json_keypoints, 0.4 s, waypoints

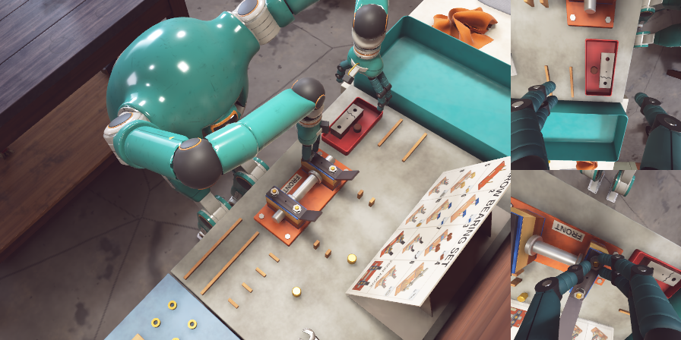R 397 52 106, 0 1 -100, -44 90 1, 10, tips 0 -16 146, 12 11 146, -12 11 146. L 421 236 175, -1 0 -100, -100 4 1, 115, tips 0 66 145, 12 -65 147, -12 -65 147. Base. Camera 816 -483 1209, -39 32 -86, 76 64 -11
{"right": {"points": [397.4, 50.5, 225.9, 403.9, 38.8, 105.7, 390.8, 65.3, 106.1], "thumb": [0.0, -15.5, 146.0], "index": [11.5, 11.0, 146.3], "middle": [-11.5, 11.2, 145.9]}, "left": {"points": [421.7, 236.1, 295.0, 353.7, 239.1, 175.4, 488.3, 233.7, 174.7], "thumb": [0.0, 66.4, 145.2], "index": [11.5, -65.4, 146.5], "middle": [-11.5, -65.4, 146.8]}, "base": [0.0, 0.0, 0.000]}

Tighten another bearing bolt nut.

{"right": {"points": [398.1, 51.6, 229.9, 415.9, 47.2, 109.8, 379.4, 59.3, 110.1], "thumb": [0.0, -18.8, 145.6], "index": [11.5, 16.6, 146.3], "middle": [-11.5, 16.7, 145.9]}, "left": {"points": [421.4, 236.2, 295.1, 353.2, 239.2, 175.5, 488.2, 233.7, 174.7], "thumb": [0.0, 66.8, 145.2], "index": [11.5, -65.8, 146.4], "middle": [-11.5, -65.8, 146.7]}, "base": [-0.1, 0.0, 0.000]}
